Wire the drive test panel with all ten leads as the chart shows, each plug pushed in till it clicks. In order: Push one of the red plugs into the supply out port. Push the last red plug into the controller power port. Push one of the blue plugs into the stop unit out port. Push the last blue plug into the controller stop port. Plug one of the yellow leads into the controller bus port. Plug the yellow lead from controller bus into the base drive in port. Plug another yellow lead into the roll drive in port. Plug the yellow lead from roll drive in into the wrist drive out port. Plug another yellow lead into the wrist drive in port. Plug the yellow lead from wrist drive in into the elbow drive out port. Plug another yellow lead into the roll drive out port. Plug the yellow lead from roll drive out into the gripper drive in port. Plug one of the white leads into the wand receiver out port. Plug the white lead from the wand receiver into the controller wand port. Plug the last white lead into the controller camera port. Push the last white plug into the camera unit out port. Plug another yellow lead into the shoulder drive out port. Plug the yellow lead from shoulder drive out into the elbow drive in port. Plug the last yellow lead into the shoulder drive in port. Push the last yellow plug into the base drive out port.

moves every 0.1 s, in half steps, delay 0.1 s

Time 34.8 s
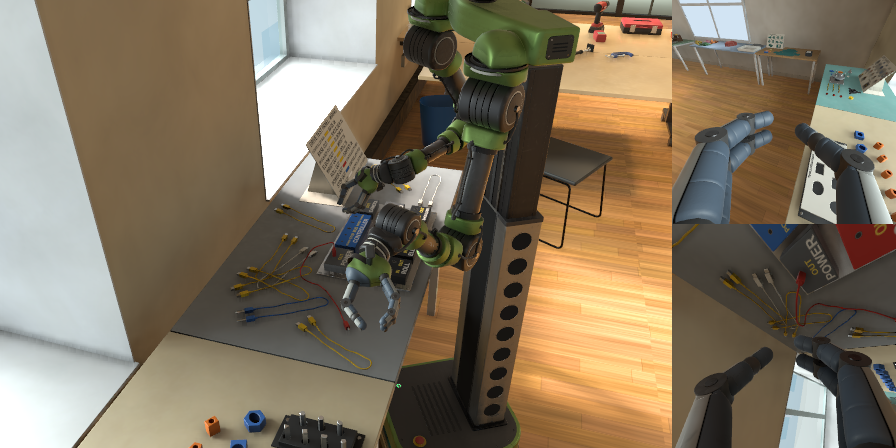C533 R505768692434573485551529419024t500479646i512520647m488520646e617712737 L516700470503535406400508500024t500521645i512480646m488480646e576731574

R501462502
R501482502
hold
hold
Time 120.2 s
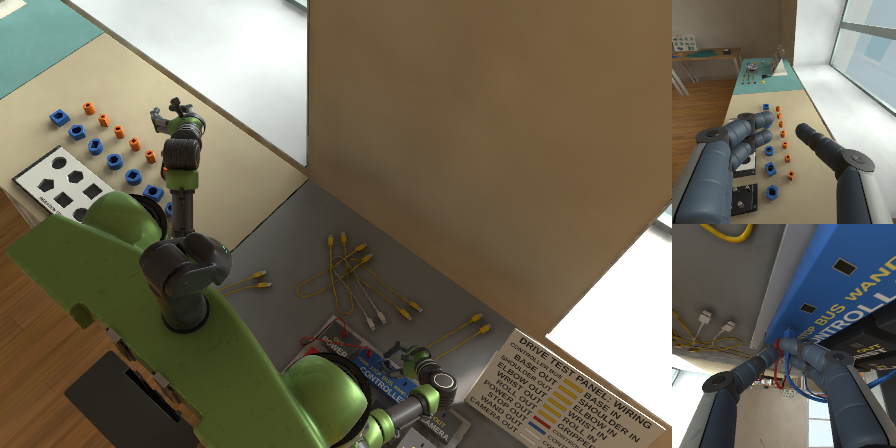C559 R555919389440575528476517404004t500486646i512504644m488513648e518843314 L400810517438535570576508564024t500521645i512481646m488480647e420841398

Rt500505500i500500502m500499499
Ri500499502
Rt500505500i500502501
Rt500506497i500498499m500493498
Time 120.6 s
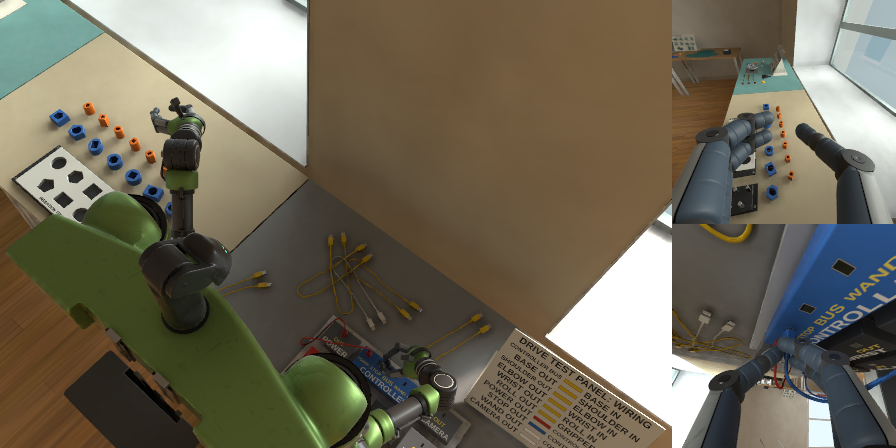C559 R555919389440575528476517404000t500491646i512501646m488512647e518843314 L400810517438535570576508564024t500521645i512481646m488480647e420841398

Rt500514492i500491495m500486495
Rt500509494i500495497m500490496
Rt500516491i500488494m500484493
Rt500522486i500482490m500478489
hold
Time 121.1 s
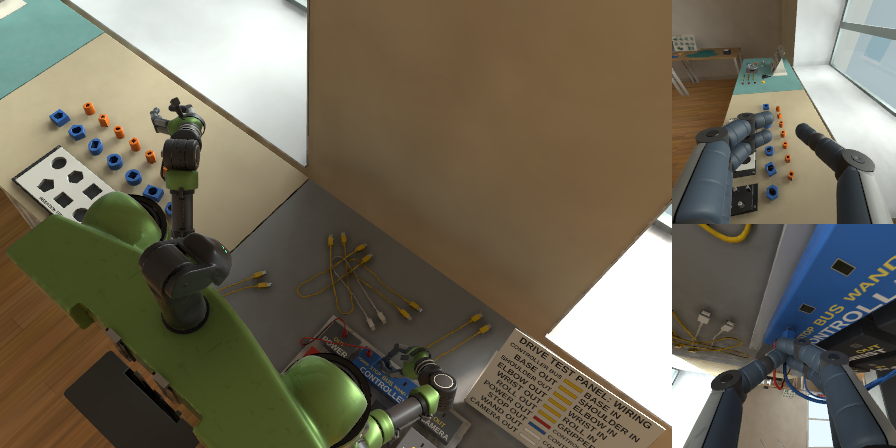C559 R555919389440575528476517404000t500496643i512500644m488509646e518843314 L400810517438535570576508564024t500521645i512481646m488480647e420841398

Rt500520488i500484491m500480490
R496508499t500516491i500487493m500484492
R496518499t500512494i500490495m500487494
R496526499t500508496i500493497m500490496
R496530499t500504499i500496499m500493498
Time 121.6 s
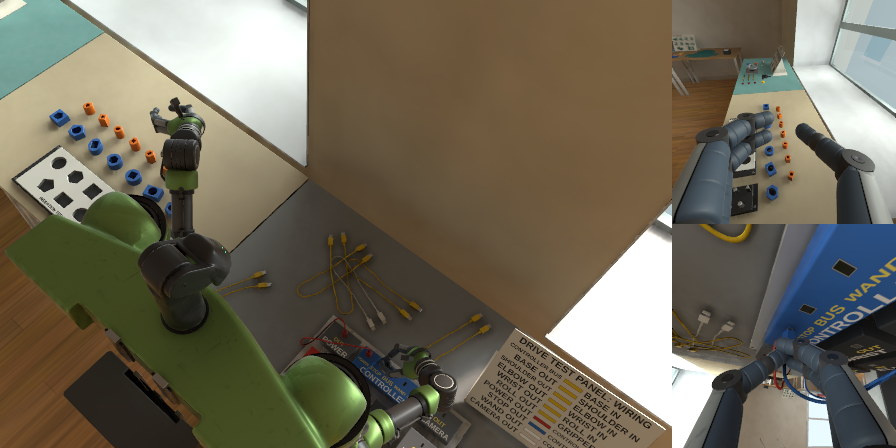C559 R555919389440575528476517404000t500497642i512500644m488509646e518842315 L400810517438535570576508564024t500521645i512481646m488480647e420841398

Rt500501501i500499500m500496499
Rt500501500
R496522499
R494524501
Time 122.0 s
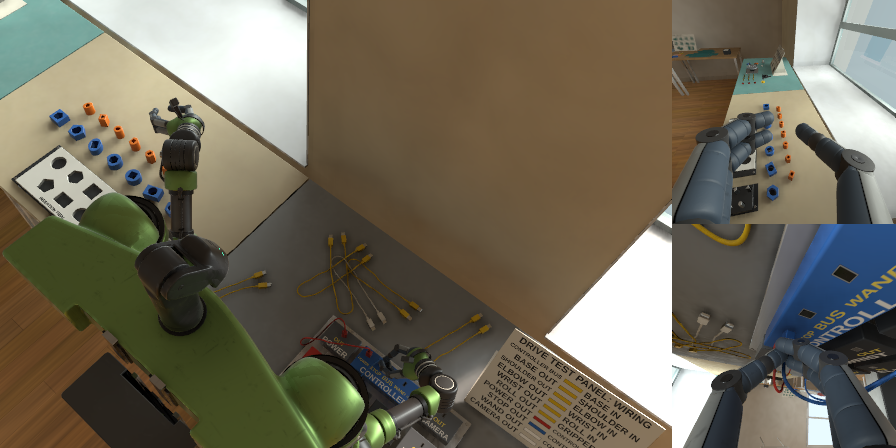C559 R555921389440574529476518404000t500495644i512500645m488508645e520842316 L400810517438535570576507564024t500521645i512481646m488480647e420841398

hold
Rt500502500
hold
R494524501
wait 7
R499500502t500501500i500501501m500498500
R496498502t500496501i500507502m500502501
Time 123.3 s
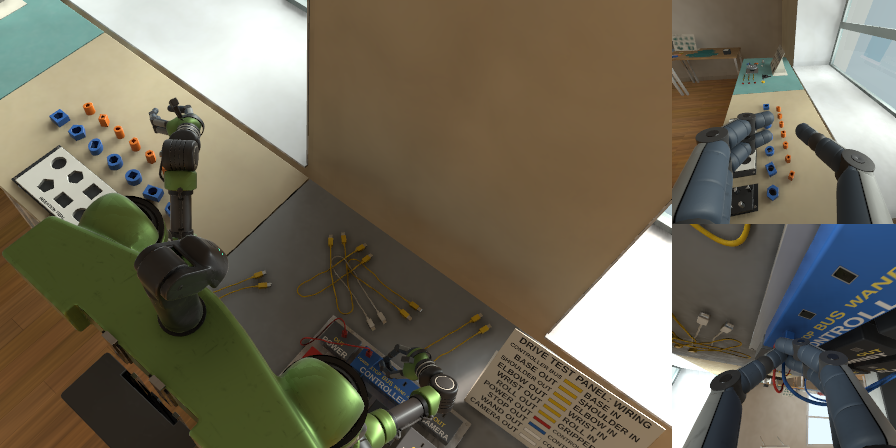C559 R555921389439574529476518404000t500495644i512499644m488508645e521842316 L399810516438535570576507564024t500521645i512481646m488480647e420841398

Rt500491502i500514502m500506502
R494498501t500493502i500512502m500503501
R498494496t500488501i500520502m500511501
R501488488i500520502m500511500
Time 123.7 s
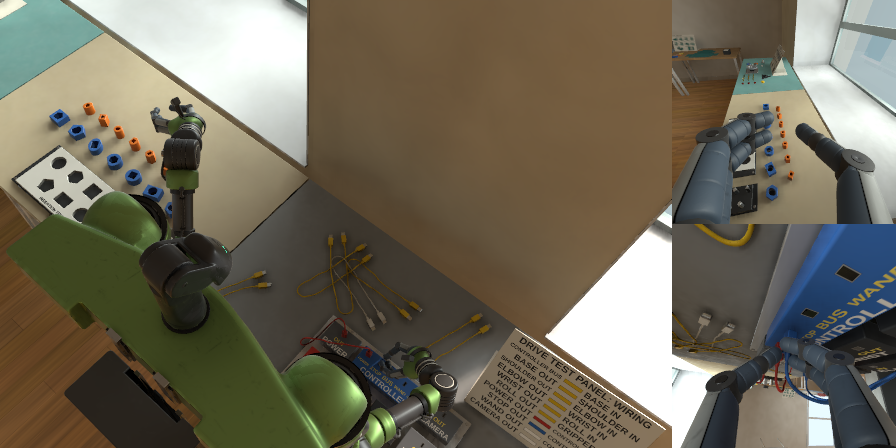C559 R555920389440575528476517404004t500488645i512506645m488512646e519843315 L400810517438535570576508564024t500521645i512481646m488480647e420841398

R511478483t500493500i500518502
R520466480i500504500m500503500
R527450478i500498500m500499500
R530434478501498498500i500496500
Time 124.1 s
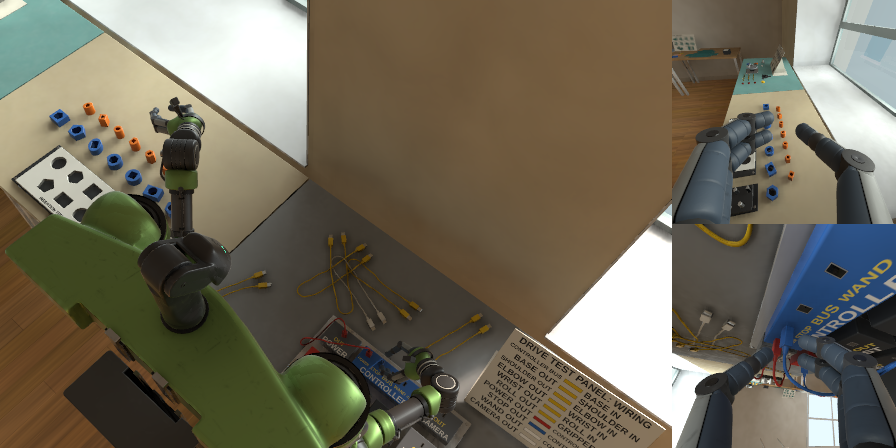C559 R556917387440575528476517404027t500479646i512524647m488522646e518843314 L400810517438535570576508564024t500521645i512481646m488480647e420841398

R528416481500496497500
R526406490498494493500
R528408507491488485500
R534416521487482477500
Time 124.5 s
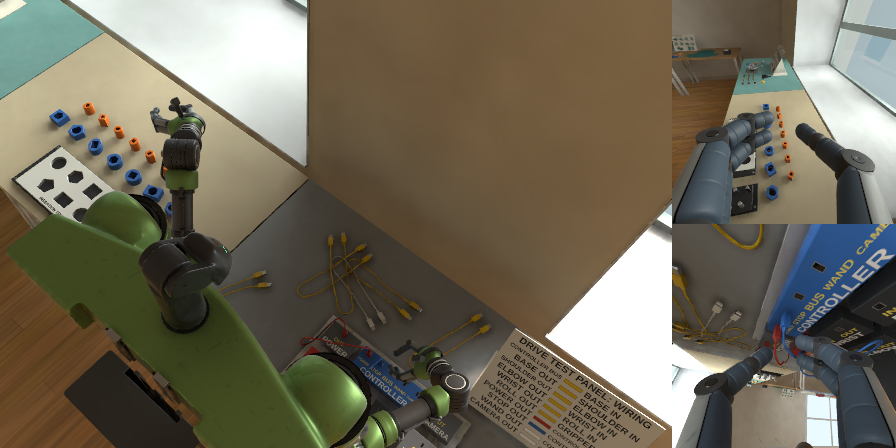C559 R561906385441576527478517404024t500479646i512521647m488521646e517843313 L400810517438535570576508564024t500521645i512481646m488480647e420841398

R547432537483474466500
R557446547482466458500
R565458553483462451500
R568464556483460446500
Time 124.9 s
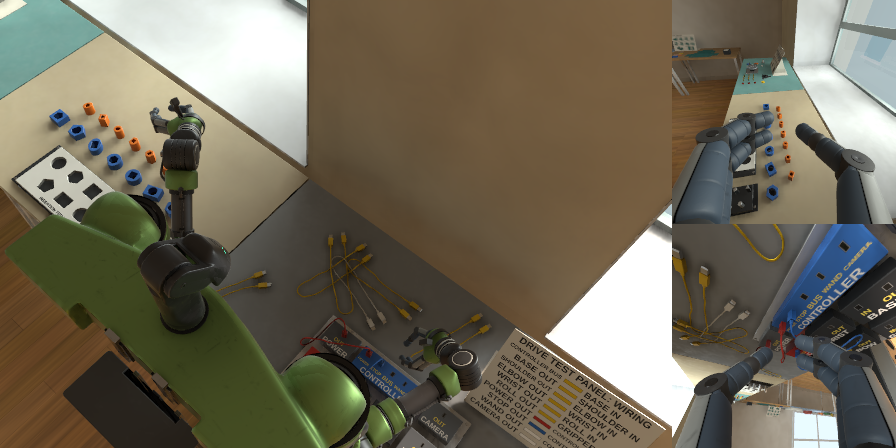C559 R568895389451586514492512401024t500479646i512520647m488520646e521842317 L400810517438535570576508564024t500521645i512481646m488480647e420841398

R568466556486460443500
R567466557489460443500
R565468556491460443500
R564468555494460442500
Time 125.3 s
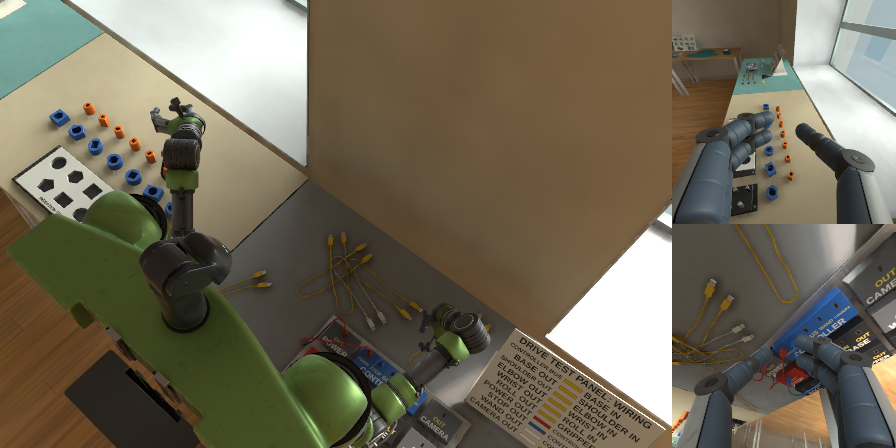C559 R579890398477597499516502401024t500479646i512520647m488520646e528839325 L400810517438535570576508564024t500521645i512481646m488480647e420841398

R565470553495462441500
R565470553500462442500
R566472552503462441500
R565472550504462442500
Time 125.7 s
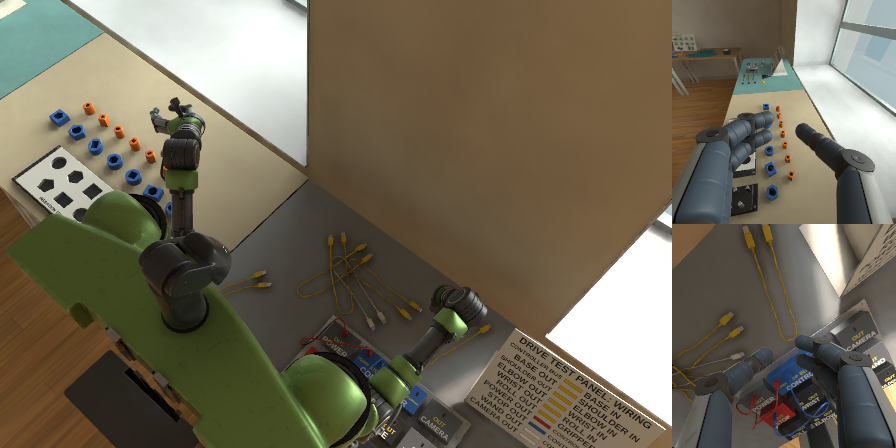C559 R591885406509599494535491407024t500479646i512520647m488520646e531837332 L400810517438535570576508564024t500521645i512481646m488480647e420841398

R564474548507462442500
R564472548510462442500
R564474548514462443500
R566476546516462444500
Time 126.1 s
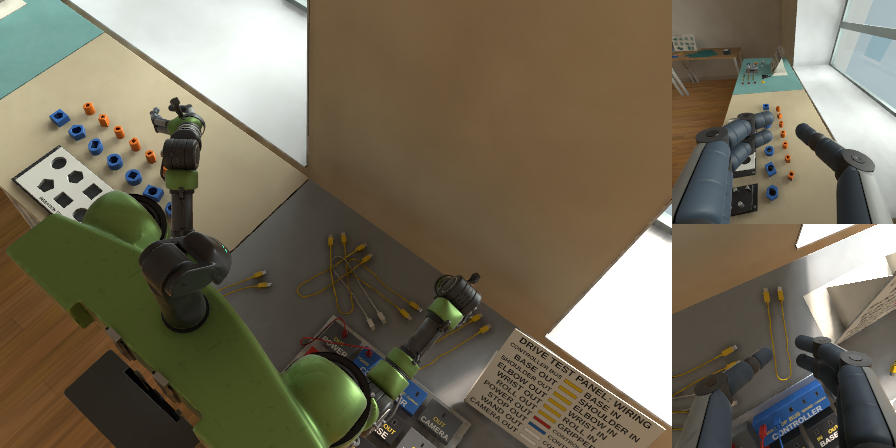C559 R602881415540592502549480415024t500479646i512520647m488520646e531836334 L400810517438535570576508564024t500521645i512481646m488480647e420841398

R567476544519462444500
R565478543522464446500
R560478540522466452500
R555482533520470458500
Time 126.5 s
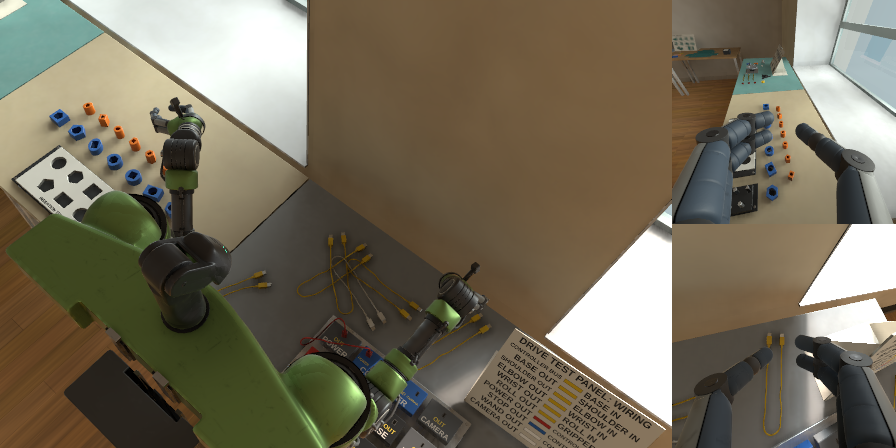C559 R613877423563575521559471424024t500479646i512520647m488520646e530837334 L400810517438535570576508564024t500521645i512481646m488480647e420841398

R543486526517476468500
R532488517514484475500
hold
hold
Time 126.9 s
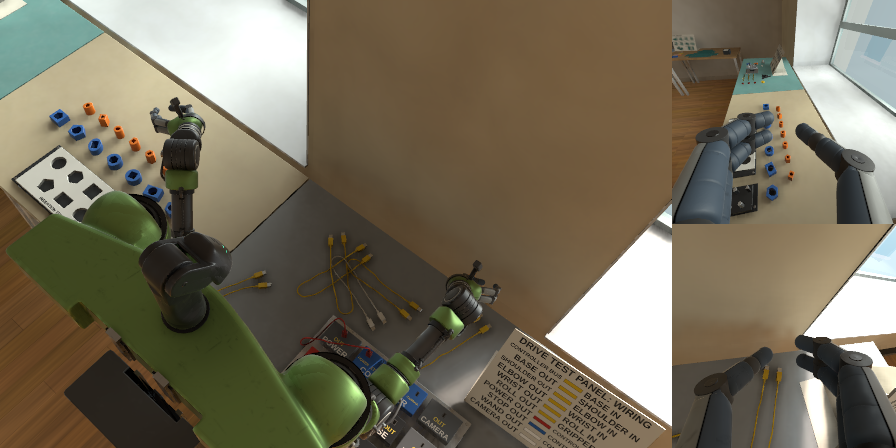C559 R621874428572559537563466430024t500479646i512520647m488520646e531836333 L400810517438535570576508564024t500521645i512481646m488480647e420841398

R501498498502498497500
hold
hold
hold
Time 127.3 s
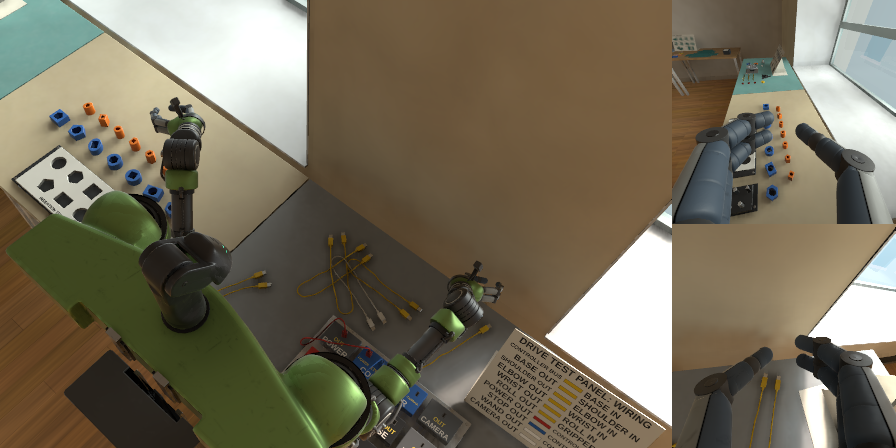C559 R622874429573555539563466430024t500479646i512520647m488520646e531837333 L400810517438535570576508564024t500521645i512481646m488480647e420841398

hold
hold
R498498499
R497498500
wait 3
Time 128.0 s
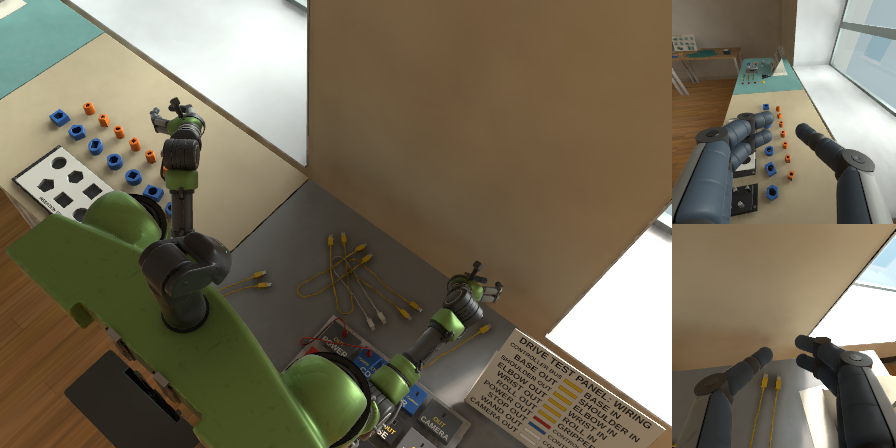C559 R622874429573555540563466430024t500479646i512520647m488520646e531837333 L400810517438535570576508564024t500521645i512481646m488480647e420841398

hold
R500502497 L500502497
R500510497e502510501 L500510497e500510503
R500524497e502524501 L500524497e500524503
R500540497e502540501 L500538497e500542503
R500554497e502550501 L500554497e500552500
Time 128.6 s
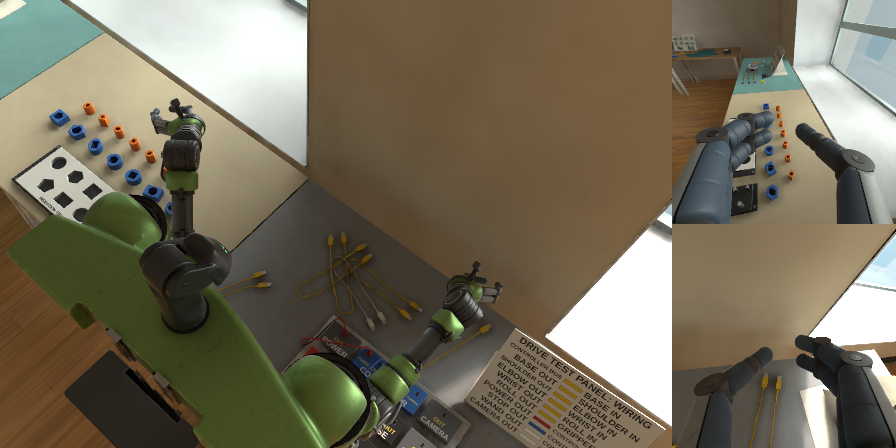C559 R622875429573555540563466430024t500479646i512520647m488520646e531838333 L400812517438535570576508564024t500521645i512481646m488480647e420842397

R500566497e503556502 L498566499e501558496
R500566497e503556502 L500566497e501560496
R500562497e503556502 L498562496e501558498
R500558497e503556502 L498556496e502556501
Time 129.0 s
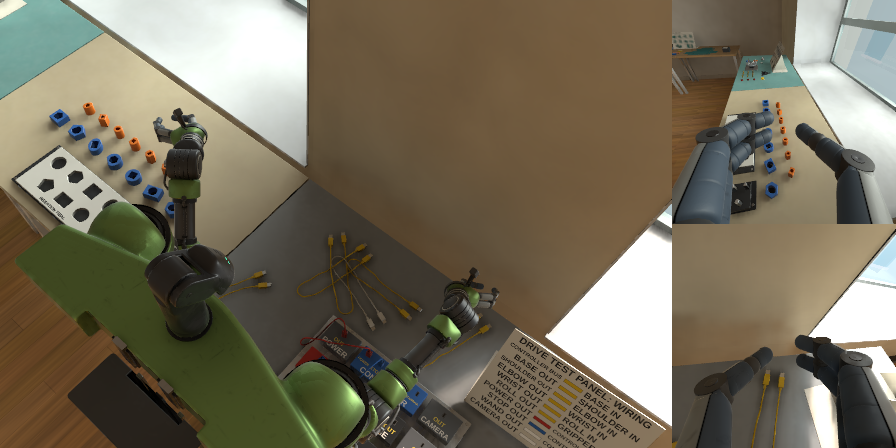C559 R622885429573555540563466431024t500479646i512520647m488520646e531846333 L400822517438535570576508564024t500521645i512481646m488480647e420851397

R500556497e503556502 L498556496e500556503
R498556499e503556502 L500556497e500558503
R498556499e503558502 L500556497e500558503
R498556499e502558501 L500556497e500558503
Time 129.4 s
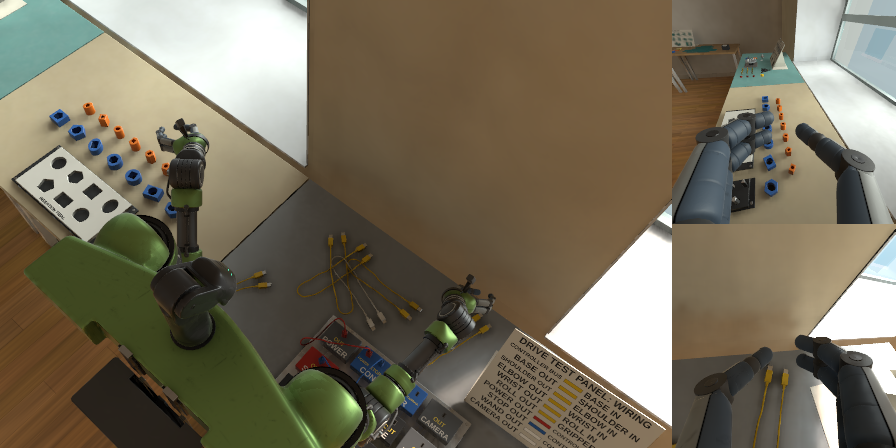C559 R622894429573555540563466430024t500479646i512520647m488520646e531855333 L400831517438535570576508564024t500521645i512481646m488480647e420860396

R500556497e502558501 L498554499e501558506
R500556497e502558501 L498556499e500558503
R500556497e502558501 L498556499e500558503
R500558497e502558501 L500558497e502558501
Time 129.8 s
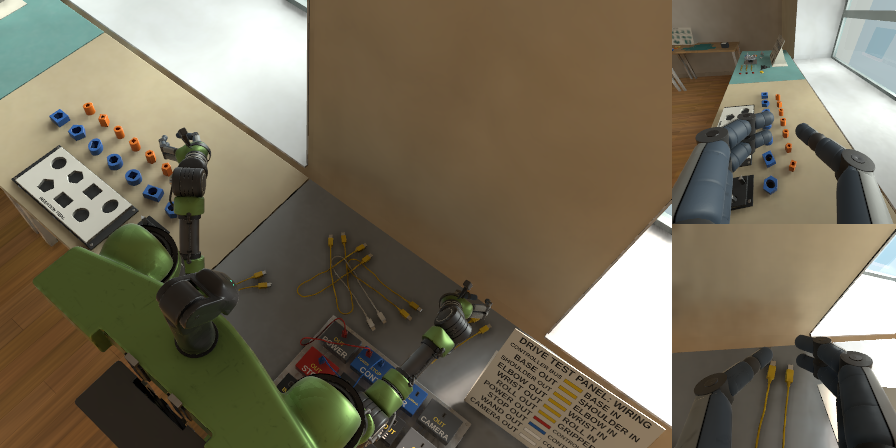C559 R622903429573555540563466430024t500479646i512520647m488520646e531864333 L400840517438535570576508564024t500521645i512481646m488480647e420869397

R500558497e502558501 L500556497e500558503
R500552497e502558501 L500552497e501558506
R498540499e502554501 L500540497e501552511
R498524499e502538501 L500524497e500536510
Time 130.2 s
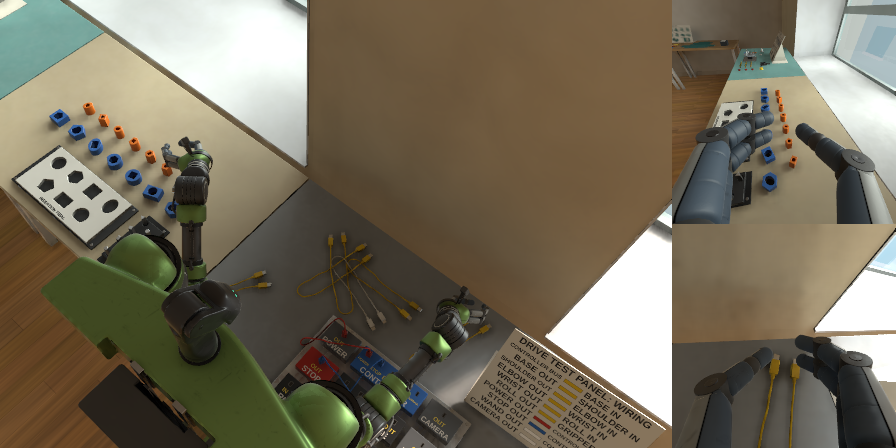C559 R622913429573555540563466430024t500479646i512520647m488520646e531873333 L400849517438535570576508564024t500521645i512481646m488480647e420878397

hold
hold
hold
R502506497
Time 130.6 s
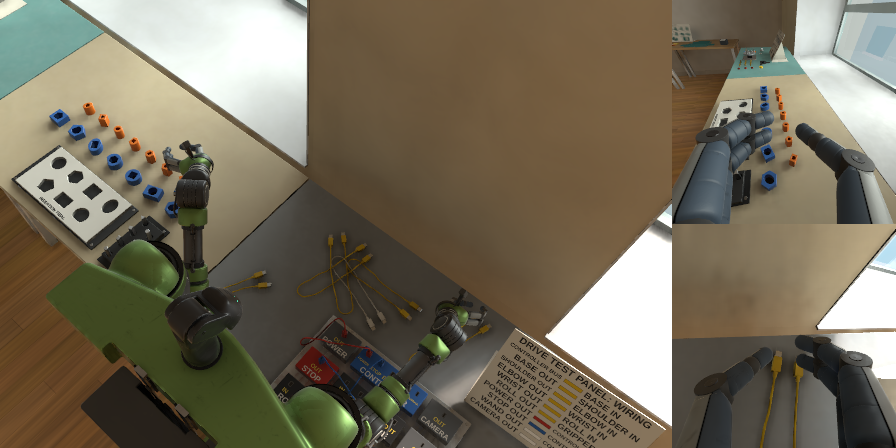C559 R621916429573555540563466430024t500479646i512520647m488520646e531878333 L400852517438535570576508564024t500521645i512481646m488480647e420883398

R506514495
R511522496
R511528496500500503500
R508530496
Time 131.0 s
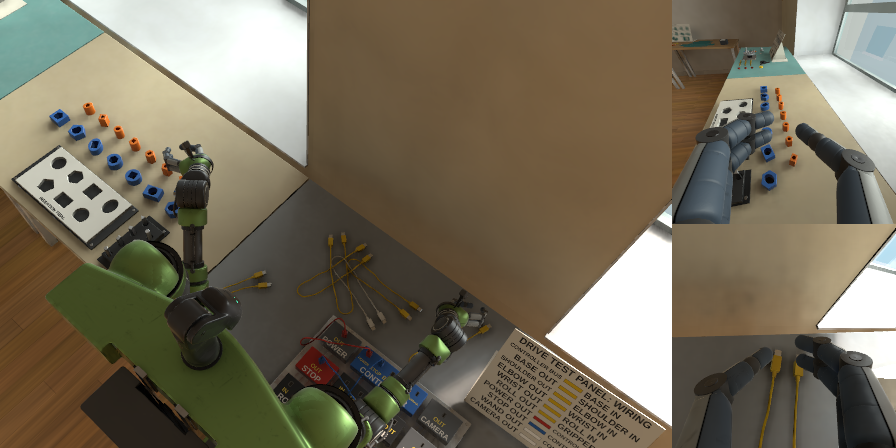C559 R622917429573555540563466431024t500479646i512520647m488520646e532878333 L400852517438535570576508564024t500521645i512481646m488480647e420883398

R505526496
R502518497
hold
hold
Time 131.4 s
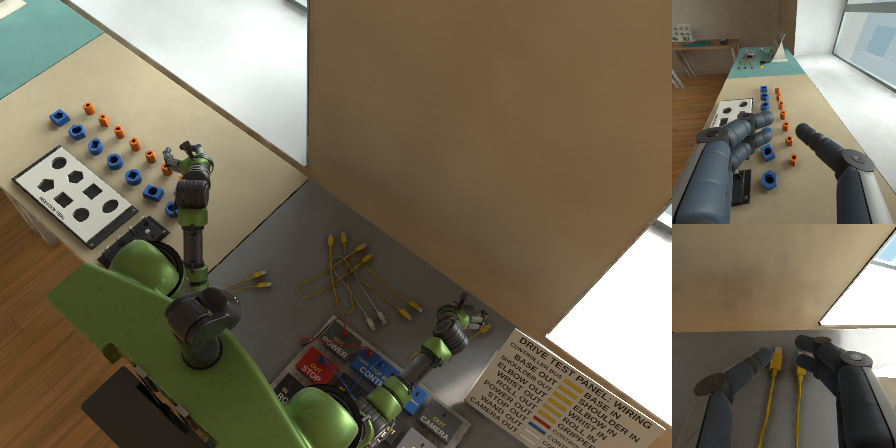C559 R623922429573556540564467430024t500479646i512520647m488520646e533878333 L400852517438535570576508564024t500521645i512481646m488480647e420883398

R500500497
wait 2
R501506498500498500500
R503516500
R507530501500494500500
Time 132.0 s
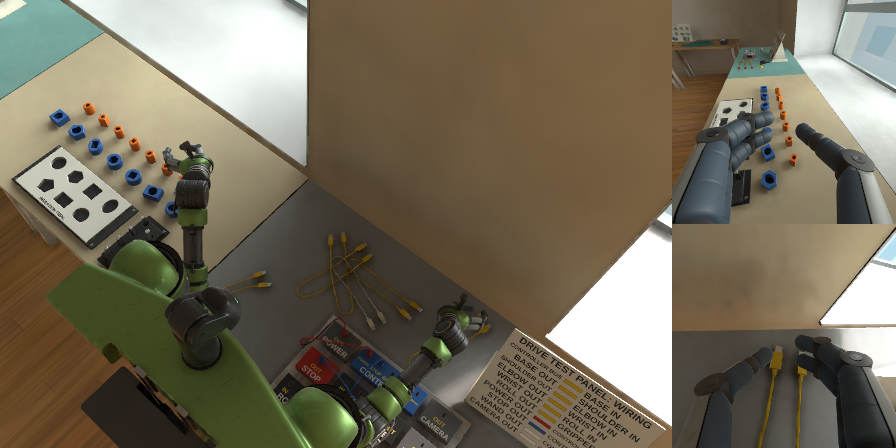C559 R624922429573556540564467431024t500479646i512520647m488520646e533878333 L400852517438535570576508564024t500521645i512481646m488480647e420883398

R509540502502494501500
R509544502502492501500
R507544501
R503540500499496502500
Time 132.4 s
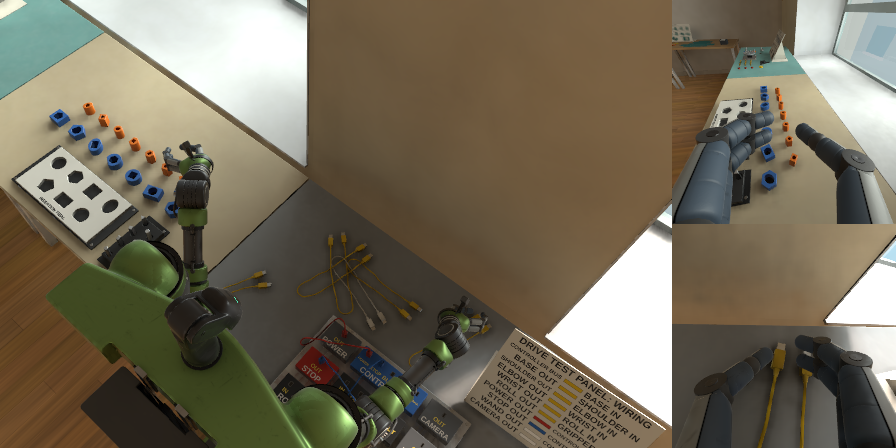C559 R625928429571556542566467432024t500479646i512520647m488520646e535877335 L400852517438535570576508564024t500521645i512481646m488480647e420883398

R501534498t500502500i500497500m500497500
R501524498t500504499i500497499m500498500
R498518499t500503500i500497500m500498500
R498512499t500502500
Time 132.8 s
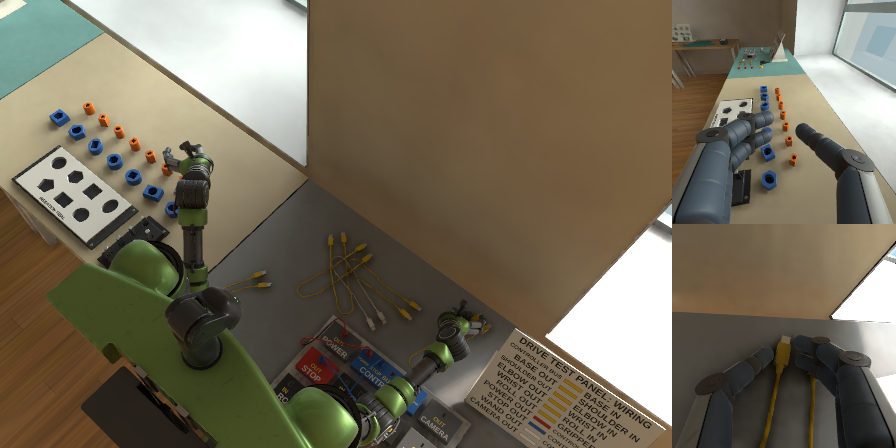C559 R625934430570557543567467434021t500480645i512519647m488519646e537875336 L400852517438535570576508564024t500521645i512481646m488480647e420883398

Rt500506498i500495499m500495499
R500506497t500511496i500491497m500491497
R500506497500500500500t500514494i500489496m500489496
Rt500508497i500493498m500492498
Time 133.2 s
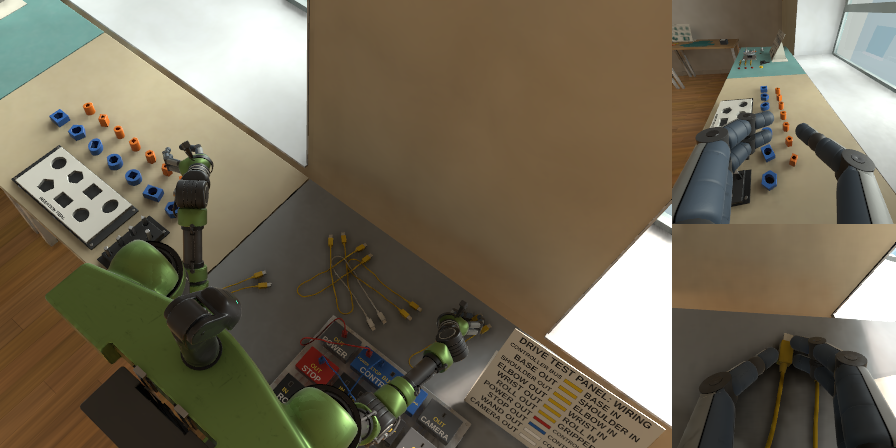C559 R625935430570557543567467434010t500487644i512514645m488515645e537875336 L400852517438535570576508564024t500521645i512481646m488480647e420883398

R500500497t500504499i500497500m500493498
Rt500505499i500499500m500491498
Rt500507497i500498499m500489496
hold
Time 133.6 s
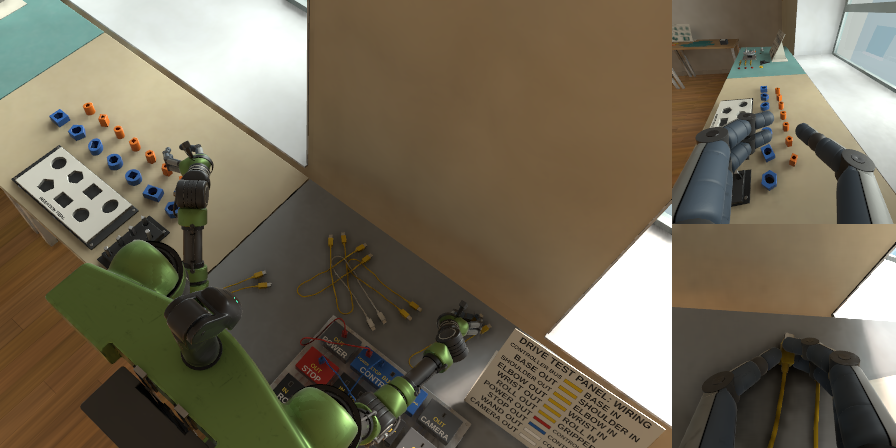C559 R625935430570557543567467434005t500489643i512507644m488515646e537875336 L400852517438535570576508564024t500521645i512481646m488480647e420883398

Rt500509497i500497499m500487496
hold
Rt500508497
Rt500508497i500498500
hold
Rt500512495i500496499m500483494
R500492497t500519490i500491496m500477490
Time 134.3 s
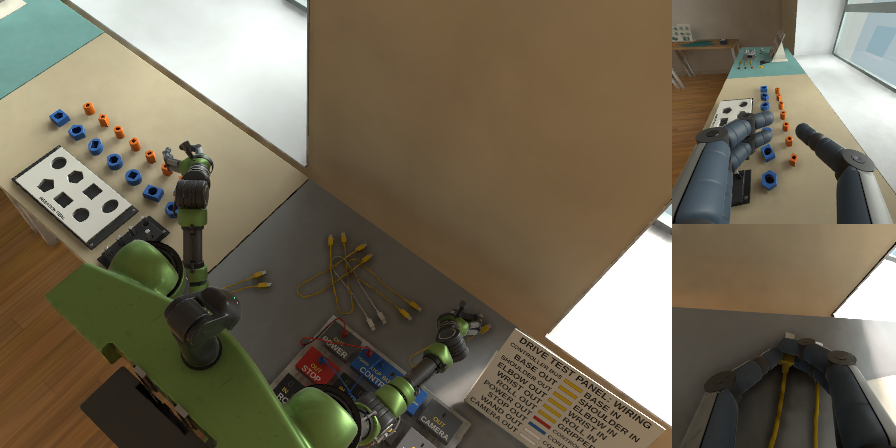C559 R625935430570557543567467434002t500490643i512503643m488516646e537875336 L400852517438535570576508564024t500521645i512481646m488480647e420883398

R500480497t500520489i500491495m500476489
R500458497t500518490i500493496m500476489
R498434496501500498500t500511495i500499500m500480492
R491408493504502495500t500505499i500504502m500484494
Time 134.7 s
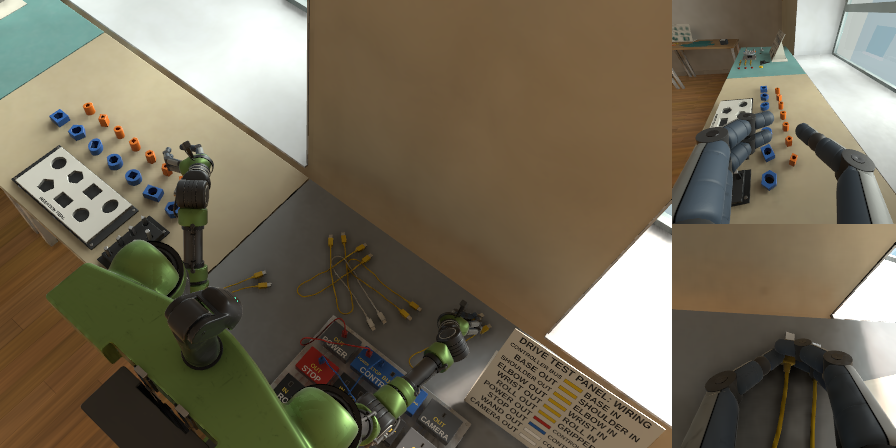C559 R625933429570557543567467434000t500492642i512499641m488516647e537876336 L400852517438535570576508564024t500521645i512481646m488480647e420883398

R483390489505504494500
R474374485507506488500
R469362481509508485500t500510496i500499500m500483494
R463356476509508482500t500513493i500496498m500481492
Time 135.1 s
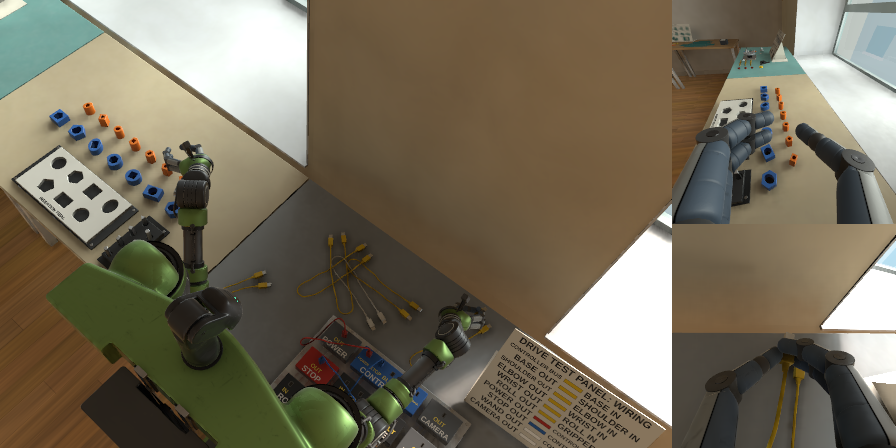C559 R623918428572554543565467432002t500490644i512502643m488515647e532878332 L400852517438535570576508564024t500521645i512481646m488480647e420883398

R460354474510510480500t500516492i500494497m500479491
R458352472510510480500t500518491i500493497m500477490
R460352474510510480500t500519490i500493496m500475488
R460352474510510480500t500520489i500493496m500473487
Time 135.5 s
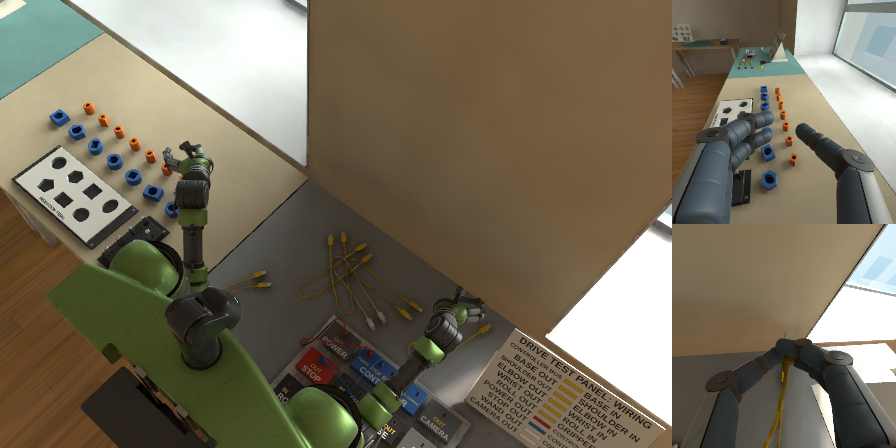C559 R618895425579544542559464427000t500491643i512500641m488516647e525881327 L400852517438535570576508564024t500521645i512481646m488480647e420883398

R461352475510510480500t500520489i500492496m500472487
R464352477510510480500
R469350478510510480500
R475350483510508480500t500518491i500495497m500473487
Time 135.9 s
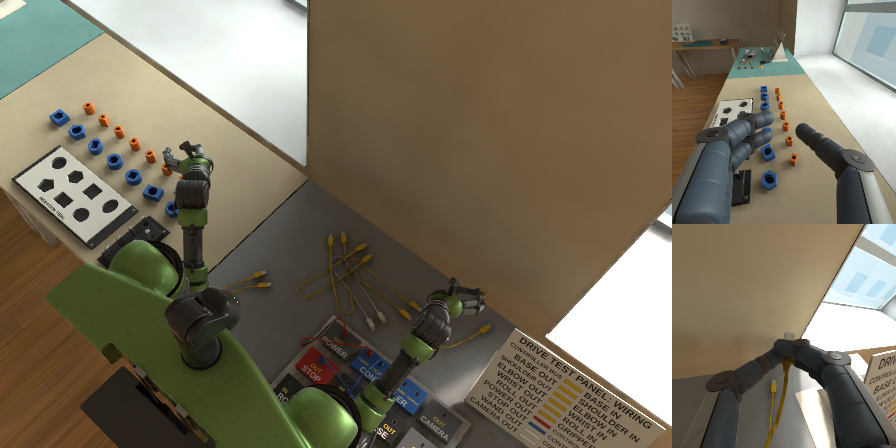C559 R612872421585534540551462423000t500492643i512498641m488516647e522882325 L400852517438535570576508564024t500521645i512481646m488480647e420883398

R483348486508508481500t500512495i500499500m500478490
R487346490508508481500t500506498i500504502m500482493
R491344493508508481500t500506498m500483493
R492344494508510481500
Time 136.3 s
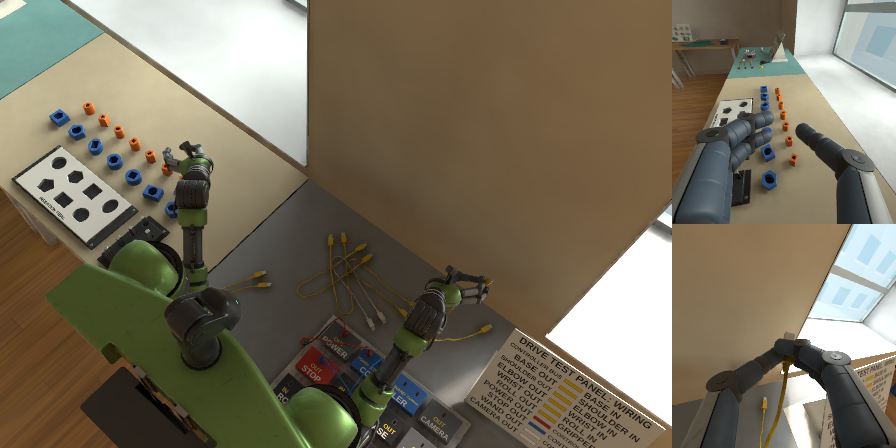C559 R608848419590522538544461419000t500491644i512499642m488516647e524881330 L400852517438535570576508564024t500521645i512481646m488480647e420883398

R492344494508508481500
R492346494506508482500
R493346492506508482500
R492346494506510482500
